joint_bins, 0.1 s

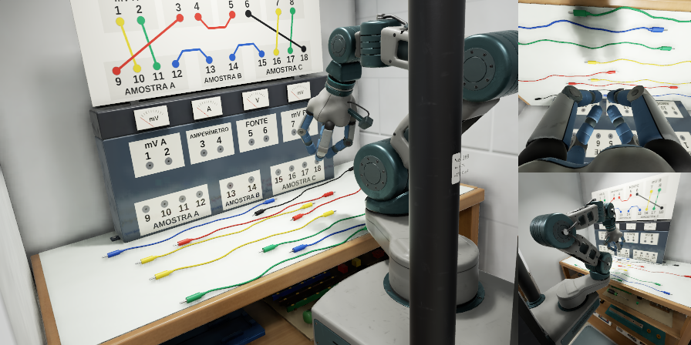R joints 27 -28 -53 140 1 66 -47, 422 -76 195, 45 0 -89, 62 73 31, 19, tips 0 -19 157, 19 0 157, 0 19 157, -19 0 157. Torso joints 581. Base. Camera -341 549 441, 83 -49 -28, -53 -84 -10

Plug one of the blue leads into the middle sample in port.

130 124 127 129 127 127 132 31 128 128 128 128 128 128 128 128 128 128 128 128 128 128 128 128
